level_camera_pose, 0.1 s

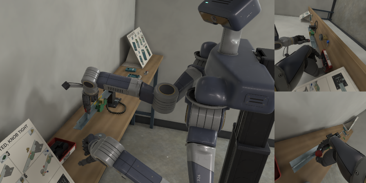R -206 585 988, 1 100 0, -27 0 96, 18, tips 14 30 124, 24 64 125, 5 63 124, -10 43 56, -22 42 51. L -162 608 679, -69 71 18, -23 2 -97, 20, tips 15 -22 124, 15 -71 125, 7 -44 74, -10 -40 66, -21 -39 59. Base. Camera 721, 2 44 90, 100 -5 0
R448646497501600500473500596018t500500500i500500500m500500500r500500500l500500500 L459652420431571518477502403020t500500500i500500500m500500500r500500500l500500500 B500500500

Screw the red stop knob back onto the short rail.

R448646497500600500468500595004t502508498i499496499m500497499 Lt500499500
